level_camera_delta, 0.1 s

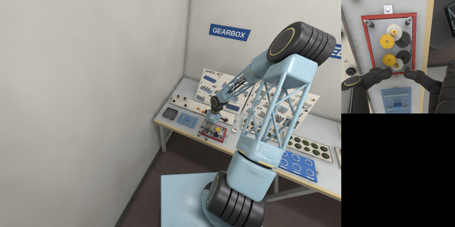R 298 886 585, -3 100 -3, -54 -4 -84, 26, tips 0 -26 158, 30 123 159, 0 23 160, -30 123 159. Base. Camera 931, 0 78 63, 100 0 0

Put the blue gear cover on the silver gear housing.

R476494515500525499502t500499500i500501499m500501500r500501499 B500500500
